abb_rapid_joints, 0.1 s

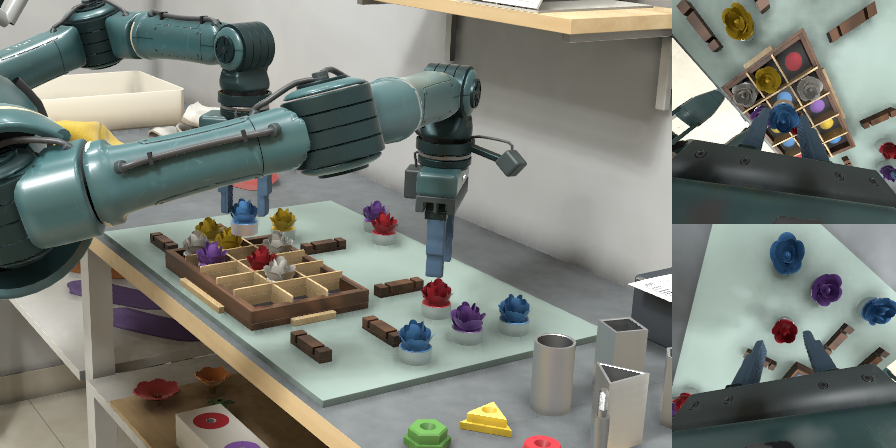R joints 106 26 -108 65 -72 87 -99, 580 -182 82, 0 1 -100, -70 -71 0, 52. L joints 106 24 -93 98 105 -92 120, 430 52 110, 0 0 -100, 71 -70 0, 39. Torso joints 251. Base. Camera -196 -1237 514, 49 82 -29, 86 -51 2
T_ROB_R: MoveAbsJ [106.2,25.8,-107.7,65.2,-72.1,86.7,-98.7], vmax, fine, tool0;
T_ROB_R: g_MoveTo 52.4;
T_ROB_L: MoveAbsJ [105.7,23.7,-92.5,98.3,104.7,-91.8,120.0], vmax, fine, tool0;
T_ROB_L: g_MoveTo 39.2;
Set_torso [250.5];
Set_base [0.0,0.0,0.0];

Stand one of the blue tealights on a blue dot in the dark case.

T_ROB_R: MoveAbsJ [105.8,25.9,-107.8,65.5,-72.4,86.2,-98.6], vmax, fine, tool0;
T_ROB_L: MoveAbsJ [105.2,23.7,-92.8,98.5,104.2,-91.3,120.0], vmax, fine, tool0;
T_ROB_L: g_MoveTo 36.0;
